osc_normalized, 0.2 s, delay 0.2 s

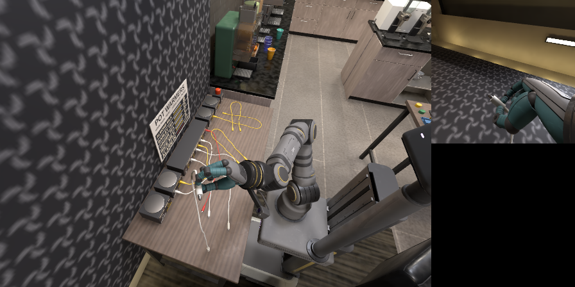R 389 314 1516, 81 59 -9, 8 4 100, 1, tips 15 29 91, 15 47 92, 6 38 52. Base. Camera 303 478 1850, 18 -62 -76, -95 -31 3

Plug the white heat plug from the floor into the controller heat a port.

[-0.009, -0.004, -0.045, 0.000, 0.000, 0.000, 1.00, 0.000, 0.000, 0.000, 0.000, 0.000, 0.000, 0.000, 0.000, 0.000, 0.000, 0.000, 0.000]
